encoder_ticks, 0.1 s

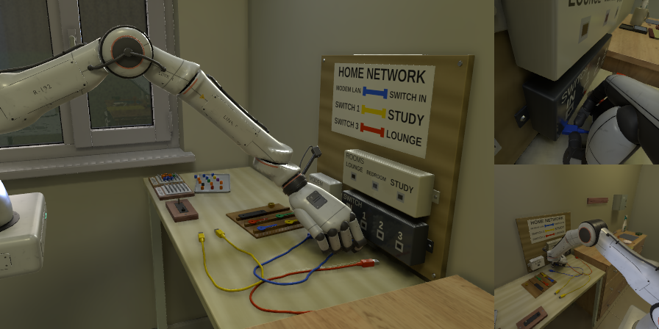R joints 3 58 74 -78 40 133, 859 -155 -3, 45 6 -89, 12 -99 0, 2, tips 25 49 154, 26 81 156, 9 63 90, -14 60 80, -31 60 72. Torso joints 529. Base. Camera 262 -917 462, 38 89 -26, 92 -40 0
2087,2710,2894,1158,2506,3557,2,25,49,154,26,81,156,9,63,90,-14,60,80,-31,60,72,529,0,0,2048

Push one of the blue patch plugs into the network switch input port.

2088,2707,2900,1154,2504,3563,0,25,53,153,27,77,155,9,64,90,-15,60,80,-31,60,72,529,0,0,2048
